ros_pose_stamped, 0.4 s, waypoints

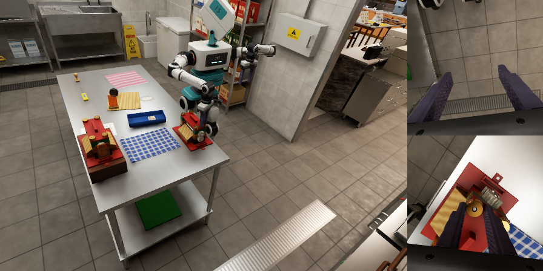R 576 -375 156, -1 0 -100, 47 -88 -1, 32. L 371 125 266, 0 0 -100, -1 100 0, 80. Base. Camera 1503 -1068 1005, -62 47 -63, 54 84 10
right_pose: {position: {x: 0.5761, y: -0.3750, z: 0.1562}, orientation: {x: -0.970, y: -0.245, z: 0.006, w: 0.003}}
right_gripper: {position: 0.0323}
left_pose: {position: {x: 0.3711, y: 0.1250, z: 0.2661}, orientation: {x: 0.004, y: -1.000, z: 0.001, w: 0.002}}
left_gripper: {position: 0.0803}
base: {forward: 0.0000, left: 0.0000, turn_left: 0.000}

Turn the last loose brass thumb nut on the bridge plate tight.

right_pose: {position: {x: 0.5883, y: -0.3606, z: 0.1550}, orientation: {x: -0.970, y: -0.244, z: 0.004, w: 0.000}}
right_gripper: {position: 0.0317}
left_pose: {position: {x: 0.3720, y: 0.1252, z: 0.2658}, orientation: {x: 0.000, y: -1.000, z: 0.002, w: 0.002}}
base: {forward: 0.0001, left: 0.0001, turn_left: 0.000}
